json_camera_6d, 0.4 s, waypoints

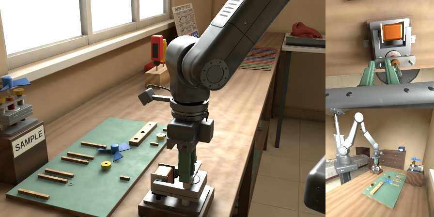R 47 125 694, 0 94 35, 35 -33 88, 21. Base. Camera 466, 0 -94 -35
{"arm": {"position": [0.047, 0.125, 0.694], "rotation": [-0.937, -0.127, 0.326, 0.350, -0.329, 0.877], "gripper": 0.021}, "base": [0.000, 0.000, 0.000]}

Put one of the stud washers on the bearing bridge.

{"arm": {"position": [0.035, 0.107, 0.693], "rotation": [-0.937, -0.127, 0.326, 0.350, -0.328, 0.878], "gripper": 0.019}, "base": [0.000, 0.000, 0.000]}
